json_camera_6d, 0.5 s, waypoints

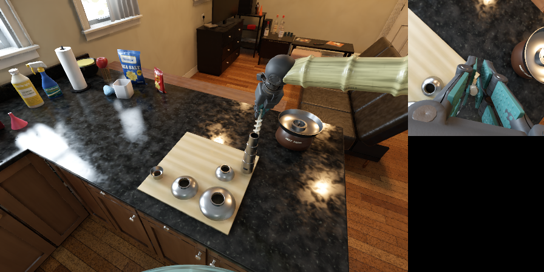R 224 -102 785, 0 39 92, 100 -1 1, 10. Base. Head 18 42. Camera 741, 0 -74 -67
{"arm": {"position": [0.224, -0.102, 0.785], "rotation": [-0.008, -0.921, 0.390, 1.000, -0.006, 0.006], "gripper": 0.010}, "base": [0.000, 0.000, 0.000], "head": [0.315, 0.735]}

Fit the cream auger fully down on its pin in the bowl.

{"arm": {"position": [0.371, -0.225, 0.790], "rotation": [-0.008, -0.921, 0.389, 1.000, -0.006, 0.007], "gripper": 0.000}, "base": [0.000, 0.000, 0.000], "head": [0.315, 0.735]}
